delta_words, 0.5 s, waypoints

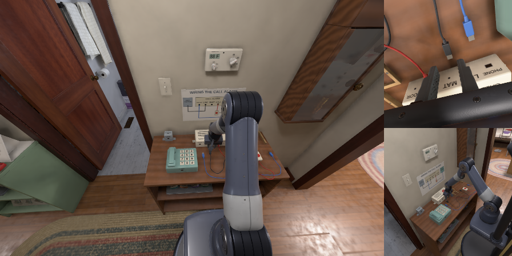R 135 705 548, 1 98 21, -100 1 3, 32. Base. Head -3 44. Camera 788, 0 69 72, 100 0 0

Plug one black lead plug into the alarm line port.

R left 1 down 67 tipaway 0 B500500500
